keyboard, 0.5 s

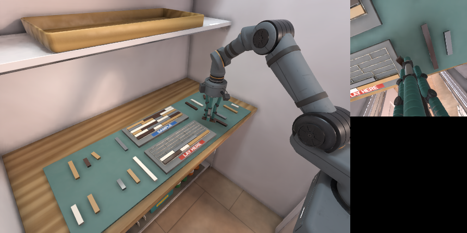R 197 539 713, -1 100 -4, 40 4 92, 24. Camera 612, 2 61 79, 100 -4 0

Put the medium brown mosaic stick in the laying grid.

> a15 r1 s20 k2 q20 x6
